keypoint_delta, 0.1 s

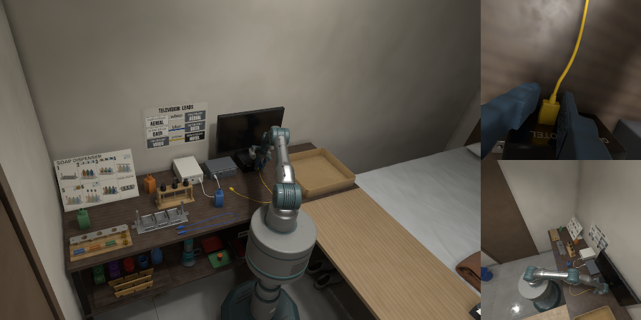R 260 1407 1848, -19 98 -11, -88 -22 -42, 28. Base. Camera 1454, 6 59 81, 99 -10 0

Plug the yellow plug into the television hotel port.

R500500501507501502495498496
